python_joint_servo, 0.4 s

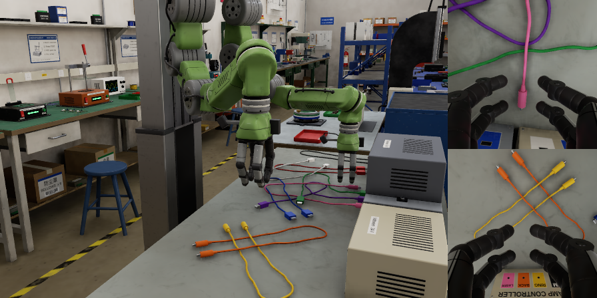R joints 41 -22 65 73 69 -158 -63, 360 -441 190, 0 0 -100, 0 100 0, 18, tips 19 -17 146, 18 17 147, -18 17 147, -18 -17 146. L joints -14 -8 48 52 37 -112 -32, 488 95 44, 0 0 -100, -13 99 0, 36, tips 19 26 147, 18 -26 147, -18 -26 147, -18 27 147. Torso joints 807. Base. Camera 653 -1273 487, -39 88 -25, 92 40 -2
right.servo_j([0.719, -0.376, 1.132, 1.277, 1.201, -2.754, -1.092])
right.gripper.move(0.018)
right.move_thumb(0.019, -0.017, 0.146)
right.move_index(0.018, 0.017, 0.147)
right.move_middle(-0.018, 0.017, 0.147)
right.move_ring(-0.018, -0.017, 0.146)
left.servo_j([-0.244, -0.140, 0.835, 0.914, 0.642, -1.960, -0.560])
left.gripper.move(0.036)
left.move_thumb(0.019, 0.026, 0.147)
left.move_index(0.018, -0.026, 0.147)
left.move_middle(-0.018, -0.026, 0.147)
left.move_ring(-0.018, 0.027, 0.147)
torso.move(0.807)
base.move(0.000, 0.000, 0.000)

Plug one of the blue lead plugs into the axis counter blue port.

right.move_ring(-0.018, -0.017, 0.147)
left.servo_j([-0.233, -0.136, 0.923, 0.904, 0.707, -2.081, -0.497])
left.move_index(0.018, -0.026, 0.146)
